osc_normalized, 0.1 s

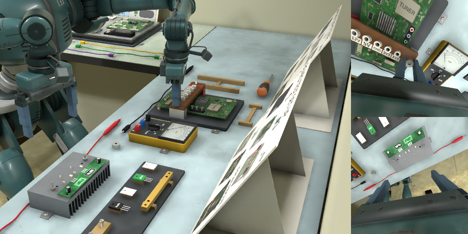R 451 -261 959, 0 0 -100, 0 -100 0, 110. L 480 151 865, 0 0 -100, 51 -86 0, 19. Base. Camera 1192 -788 1413, -54 71 -46, 80 61 0

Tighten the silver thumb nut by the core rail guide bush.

[0.000, 0.000, 0.000, 0.000, 0.000, 0.000, -1.00, 0.002, -0.001, -0.001, -0.014, 0.002, -0.355, 1.00, 0.000, 0.000, 0.000]
